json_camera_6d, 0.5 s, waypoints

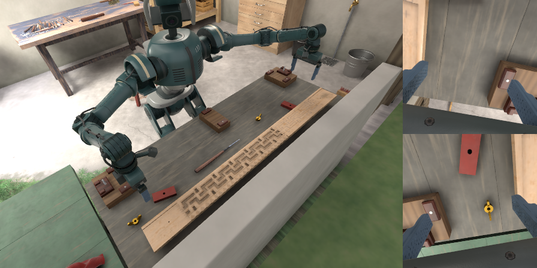R -214 175 730, 5 67 74, 66 53 -53, 110. L 531 -321 1137, 4 68 73, -65 -54 54, 110. Base. Camera 1576, -6 -69 -73
{"right": {"position": [-0.214, 0.175, 0.730], "rotation": [0.750, -0.512, 0.418, 0.660, 0.532, -0.531], "gripper": 0.110}, "left": {"position": [0.531, -0.321, 1.137], "rotation": [-0.761, 0.495, -0.419, -0.647, -0.539, 0.539], "gripper": 0.110}, "base": [0.000, 0.000, 0.000]}

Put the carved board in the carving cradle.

{"right": {"position": [-0.119, 0.220, 0.690], "rotation": [0.750, -0.509, 0.424, 0.660, 0.526, -0.536], "gripper": 0.110}, "left": {"position": [0.579, -0.247, 1.074], "rotation": [-0.762, 0.498, -0.415, -0.646, -0.535, 0.544], "gripper": 0.110}, "base": [0.000, 0.000, 0.000]}
